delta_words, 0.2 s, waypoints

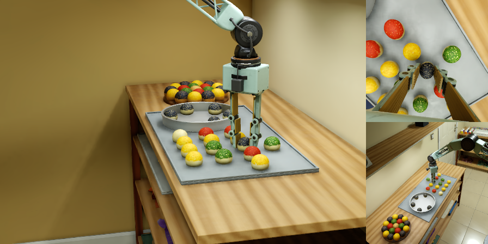R 178 587 1802, -1 100 0, 83 1 -56, 44. Base. Camera 630, -1 28 96, 100 2 0

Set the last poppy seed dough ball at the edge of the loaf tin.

R left 2 up 31 away 4 tipaway 0 close 1 B500500500
